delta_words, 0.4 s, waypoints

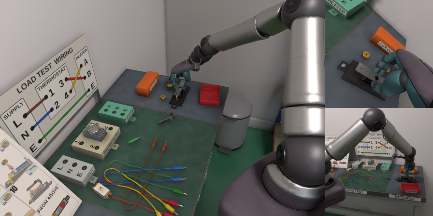R 52 643 847, 1 100 0, -93 1 35, 17, tips 15 31 124, 23 63 125, 6 63 125, -10 43 57, -22 41 52. Camera 696, -3 67 74, 100 4 0

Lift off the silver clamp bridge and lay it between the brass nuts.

R left 33 up 11 away 13 tipnear 1 ccw 1 close 15t501515496i499493498m499491497r500501499l500500499
